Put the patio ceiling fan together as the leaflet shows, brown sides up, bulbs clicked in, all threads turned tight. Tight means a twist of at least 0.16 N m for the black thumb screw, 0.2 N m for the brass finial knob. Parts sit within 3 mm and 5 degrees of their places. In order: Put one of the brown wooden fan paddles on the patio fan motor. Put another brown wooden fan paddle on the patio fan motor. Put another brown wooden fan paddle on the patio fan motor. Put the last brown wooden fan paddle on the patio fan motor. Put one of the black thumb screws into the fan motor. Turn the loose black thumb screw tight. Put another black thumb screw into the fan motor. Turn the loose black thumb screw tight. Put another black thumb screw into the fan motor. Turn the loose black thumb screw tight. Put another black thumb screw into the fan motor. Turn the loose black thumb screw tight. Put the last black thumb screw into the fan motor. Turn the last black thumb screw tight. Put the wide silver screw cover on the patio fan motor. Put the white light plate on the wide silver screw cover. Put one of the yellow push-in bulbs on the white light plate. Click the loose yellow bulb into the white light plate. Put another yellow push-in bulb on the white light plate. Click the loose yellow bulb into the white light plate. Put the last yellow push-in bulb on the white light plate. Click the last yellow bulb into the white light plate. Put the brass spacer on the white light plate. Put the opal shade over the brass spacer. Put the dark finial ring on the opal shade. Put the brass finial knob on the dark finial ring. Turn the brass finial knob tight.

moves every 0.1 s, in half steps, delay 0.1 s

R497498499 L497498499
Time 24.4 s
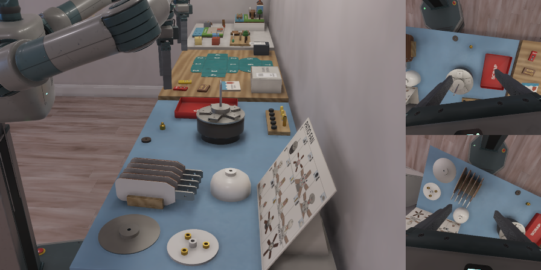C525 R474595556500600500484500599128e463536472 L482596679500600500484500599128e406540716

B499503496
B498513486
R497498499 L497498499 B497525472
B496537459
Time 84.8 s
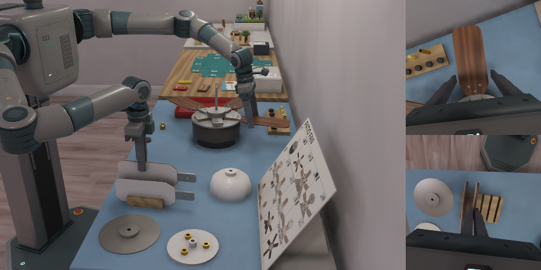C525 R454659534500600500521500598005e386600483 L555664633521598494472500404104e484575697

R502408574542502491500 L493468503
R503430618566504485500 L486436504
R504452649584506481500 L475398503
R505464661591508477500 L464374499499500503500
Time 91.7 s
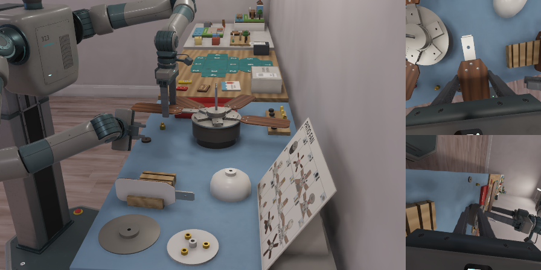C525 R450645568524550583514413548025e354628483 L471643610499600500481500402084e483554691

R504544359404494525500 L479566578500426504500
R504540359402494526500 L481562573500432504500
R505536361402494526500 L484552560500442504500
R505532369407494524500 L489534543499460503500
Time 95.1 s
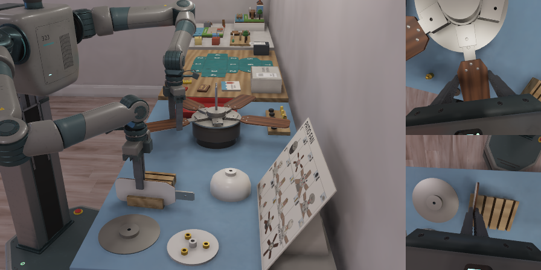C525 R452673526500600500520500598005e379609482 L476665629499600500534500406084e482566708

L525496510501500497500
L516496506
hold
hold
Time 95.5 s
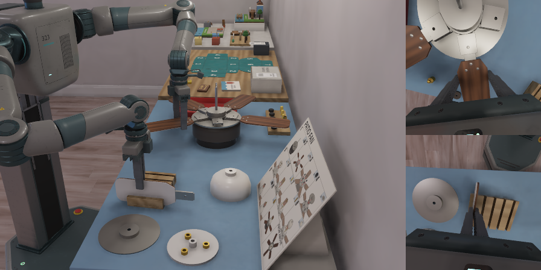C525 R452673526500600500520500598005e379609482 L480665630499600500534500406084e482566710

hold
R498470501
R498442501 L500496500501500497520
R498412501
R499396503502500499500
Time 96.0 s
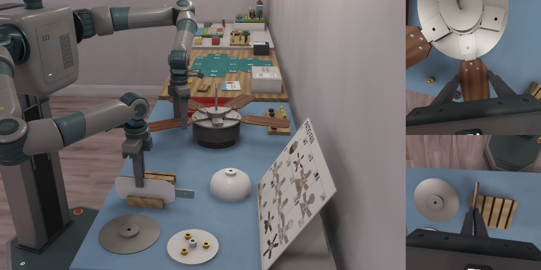C525 R452670526500600500520500598005e380607482 L480665630499600500534500406099e482566710

R499388512508500498500
R498386528516502497500 L496494502
R496394562540504490500 L496470502
R492404596564504485500 L496440502
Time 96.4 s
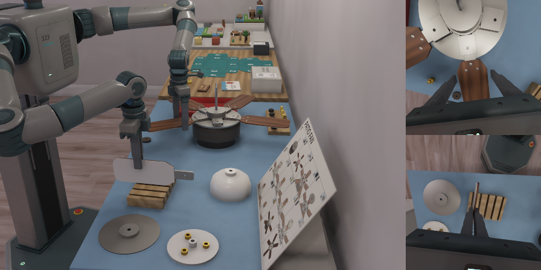C525 R452653527501600503521496598005e381600480 L480665630500600500534501406104e482566709

R491414621581506480500 L497406499500502500500e493446508
R491422630589506478500 L496380495500504500500e490432507
R492428634593508476500 L492360488500506500500e487420501
R492432634595508475500 L489346481500508500500e486416493
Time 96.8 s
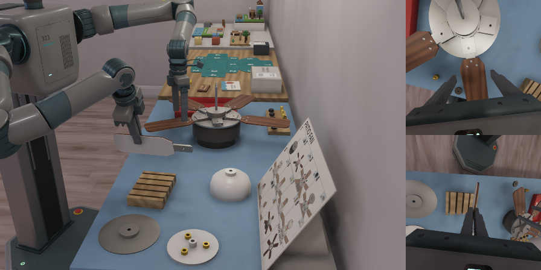C525 R451638545510591541521458588005e373602477 L480652630500600500533500406104e481559711

R493434631594508474500 L485344467500514500500e486414476
R492434628594508474500 L478346453500520500503
R492434623593508472500 L471356434501530502500
R491436617593508472500 L464368415501538502500
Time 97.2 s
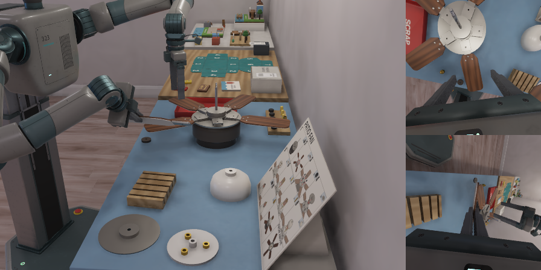C525 R449628566522557579515418555005e361615478 L478627625500600500527500404107e478544709

R491444604583508474500 L454390393500548500500
R493454583568508479500 L448414376500554500500
R496470553544506486500 L444442367500558500500e493468359
L443466365500558500503
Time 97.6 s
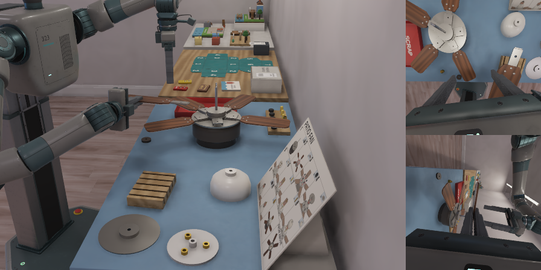C525 R448619584531511595503401510005e353637489 L472608609500600500502500400107e478534693

R498494510 L449486382500550500500
L459498409498540501500
L474502446498524501500
hold
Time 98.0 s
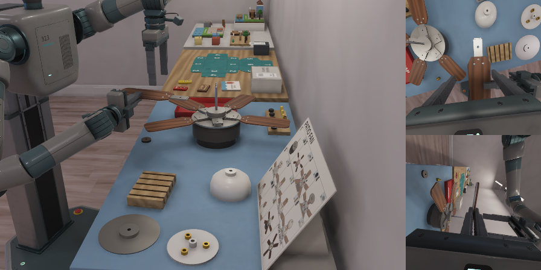C525 R448617587532500595500400500005e351642493 L464604589500600501473501404110e476532672

hold
hold
hold
hold
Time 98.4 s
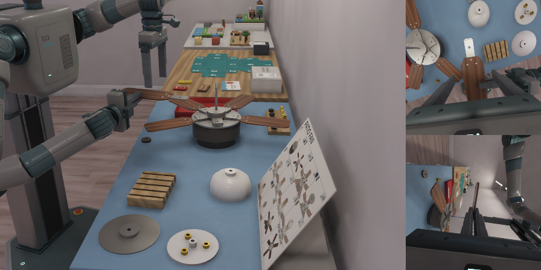C525 R448617587532500595500400500005e351642493 L463605585500600501468501405110e476533669

L501520502
L502542504497502499500
L502562504
L502568504
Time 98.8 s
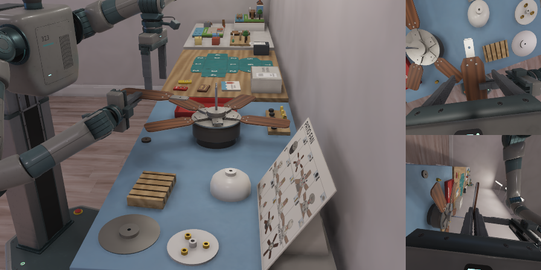C525 R448617587532500595500400500005e351642493 L463607585500600500468500405110e477534669

L501560502
L499548503
L499530503
hold
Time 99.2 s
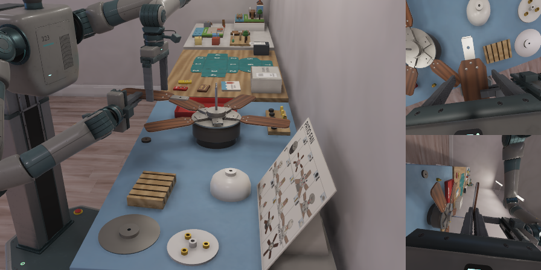C525 R448617587532500595500400500005e351642493 L463618585500600500467500406110e479540669

hold
hold
L499498503500498500460
L497498504500500500460
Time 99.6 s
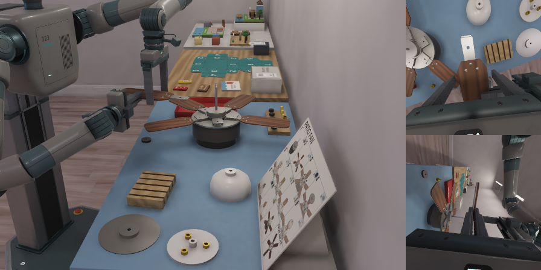C525 R448617587532500595500400500005e351642493 L463620585500600500467500406110e479541668

L497498504500500500460
L497498504500500500490
L499498503500500500490
L499498503500500500490
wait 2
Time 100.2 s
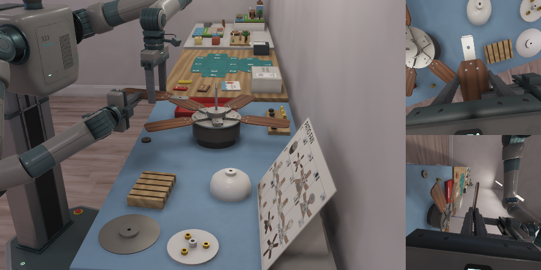C525 R448617587532500595500400500005e351642493 L463620585500600500468500405084e479541668

hold
hold
L497498504
hold
hold
R499498503500500500523
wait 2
R499498503
hold
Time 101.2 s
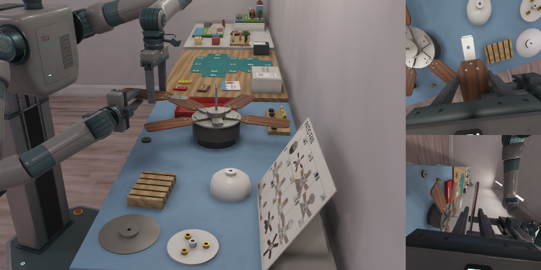C525 R448617587532500595500400500028e351642493 L463620585500600500467500405084e479541668

hold
R493498490
R486498465
R476498439
R470498417
R468506400490500502500e448456460
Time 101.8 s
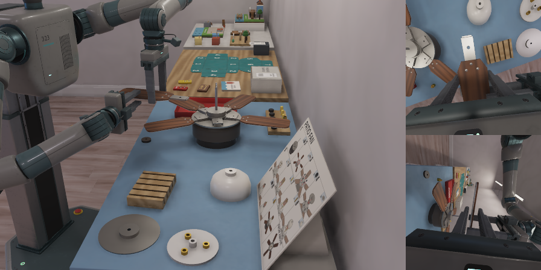C525 R446617582532500595500400500028e348641492 L463620586500600500467500405084e479541668

R472516380475500507500e456426443
R483528364456500514500e470396428 L511504504500488500500
R491540354441500521500e492380426 L529518506500470500500
R498548346428500525500 L553534508500446500500
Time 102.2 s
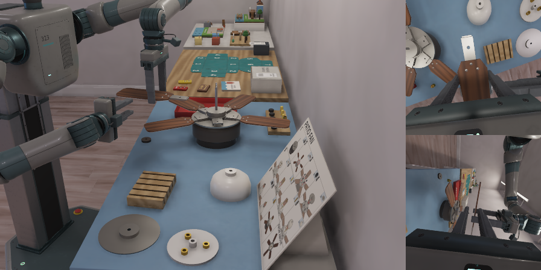C525 R442619563532512594504401511028e339631483 L463620585500600500469500405084e479541669

R502554340421500529500 L571548511501428502500
R506554338414500529500 L583556512499416503500
R505554336411500531500 L589560511498410501500
R506552338411502531500 L590562513500408500500
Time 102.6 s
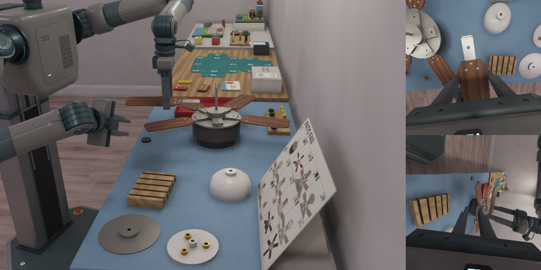C525 R443628538527553580517415551028e342612473 L474627586499600500504500400084e481545670

R505550336409502532500 L592560512500408500500e507534501
R506546338411502531500 L592560512500408500500e506534495
R507542342411500531500 L592560512497408499500
R509534359419500529500e576462506 L591560510497408499500
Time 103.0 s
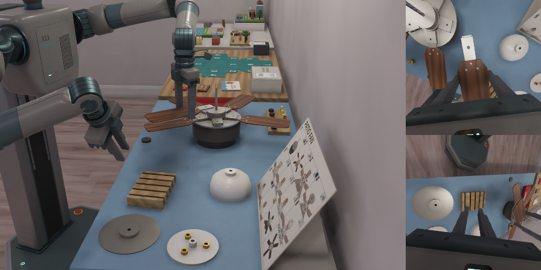C525 R444637511515589544529454584028e353602471 L489637588498600500554501416084e482551671

R507526384431500523500e564458505 L592562512497408499500
R505516420450500517500e546464503 L591560510498408501500
R502508457 L591562510498408501500
L584556509499414498500
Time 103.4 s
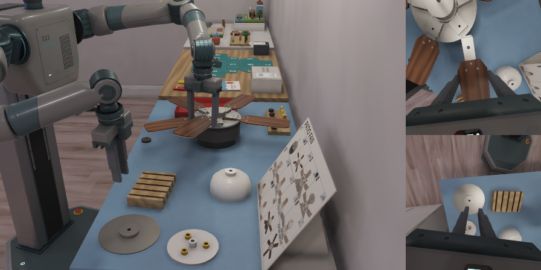C525 R445642490501600506533494594028e362595471 L504648590498600498589501454084e483557671

L573548510499426498500
L552534507499446498500
L529518506499468498500
hold
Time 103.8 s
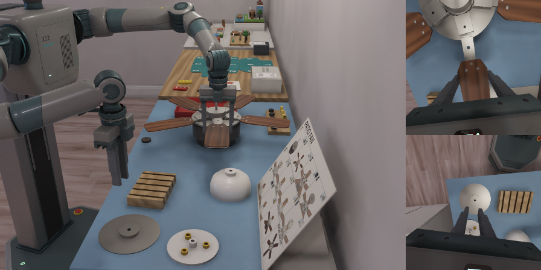C525 R445643487500600501532499595028e363594472 L517657591499600497600501497084e483564667

hold
L499498503
hold
hold
hold
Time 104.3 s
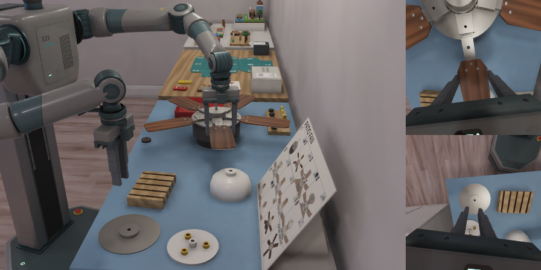C525 R446643488500600501532499595028e364594472 L519658591500600497600500503084e483565667

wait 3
L496514502498500501500
R499496503 L496532502
L497542504
L500536504497500499500
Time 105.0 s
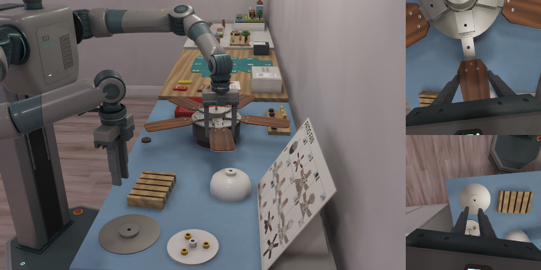C525 R445643488500600501532499595028e364594472 L518661591500600497600500503084e483566667

L499522512
L499512521
L498504528
L498502528
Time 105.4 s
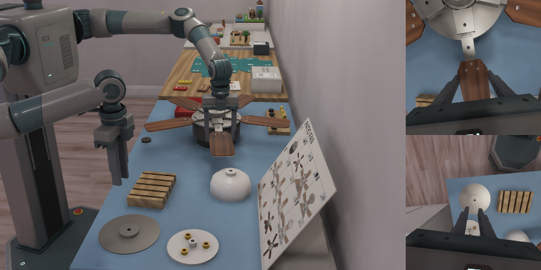C525 R445643487500600501532499595028e364593472 L518665593500600497600500503084e484569667

R500498504498500501500 L497502521
hold
hold
hold
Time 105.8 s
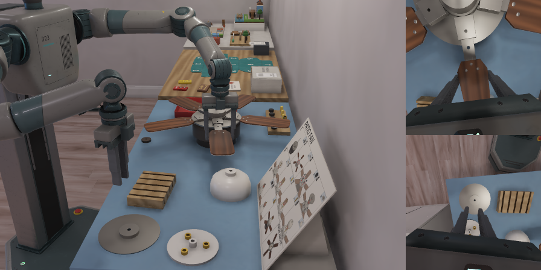C525 R446643488500600500532500595028e364594472 L518665595500600497600500503084e484568671

hold
L499498507500500500500
L499498512503500501500
L498498523504500500500
L497496532
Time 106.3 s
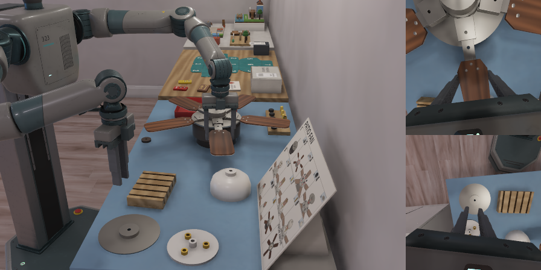C525 R446643488500600500532500595028e364594472 L518665596500600498600500503084e484568671

L498496538
L498496538
L499496536
L498496529
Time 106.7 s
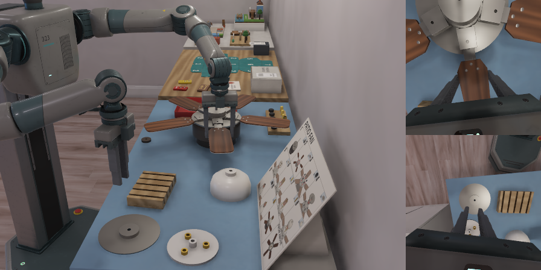C525 R446643488500600500532500595028e364594472 L518665602500600498600500503084e484567675

L497496521
L498496514
hold
hold
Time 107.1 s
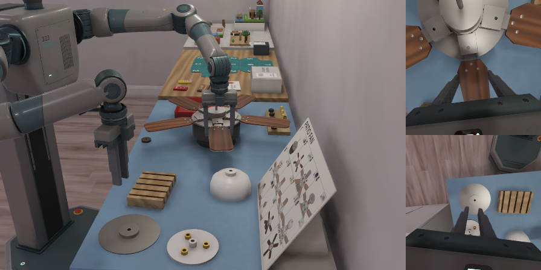C525 R446643488500600500532500595028e364594472 L518665605500600498600500503084e485567679

hold
hold
L499496503502500499520
hold
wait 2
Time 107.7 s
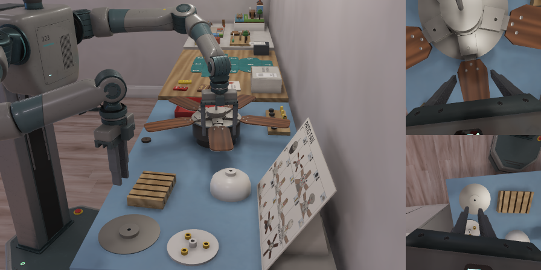C525 R446643488500600500532500595028e364593472 L518665605500600499600500503104e485567679

hold
hold
L499494503
L497470504
L497440504500502500500
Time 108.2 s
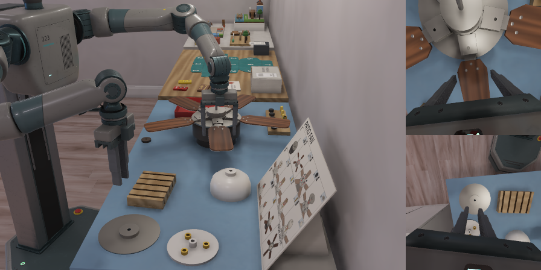C525 R446643488500600500532500595028e364594472 L518665605500600499600500503104e485567678

L492408511500510500500
L482386522500520500500
L470370539500538500500e492424548
L457364554501554502500e487420566
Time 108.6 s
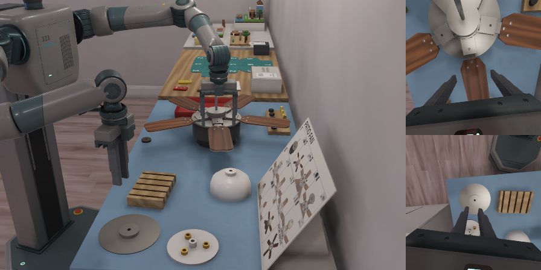C525 R446643488500600500532500595028e364594472 L517653606500600499600500498104e484559682

L447364567501568502500
L440366575501576502500
L437370578501582502500
L438376575500582500500
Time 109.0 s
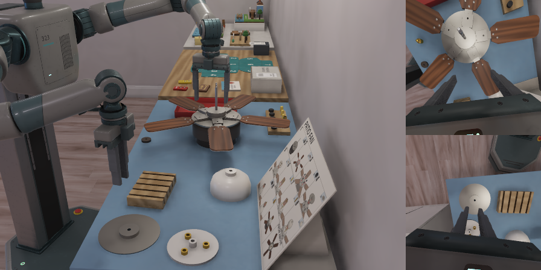C525 R446643488500600500532500595028e364593472 L510631615500600499594500465104e481546695

L445396566500570500500
L457422554501554502500
L473452532501534502500
L486476518
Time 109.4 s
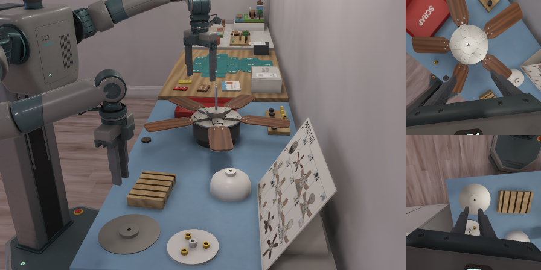C525 R445643488500600500532500595028e364593472 L501613626500600499572499430104e477538708

hold
R498498501
hold
hold
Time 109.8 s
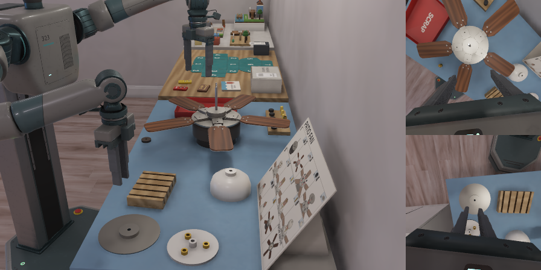C525 R446643488500600500532500595028e364593472 L499610627499600499566500425104e476538710

B502502500
B508510500
B517520500
B526530500
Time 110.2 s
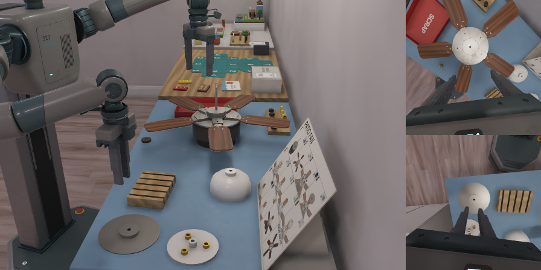C525 R448643489500600500532500595028e366593473 L501609628500600500566500425104e478538711

B533537501
B537543501
B540546501
B540546501
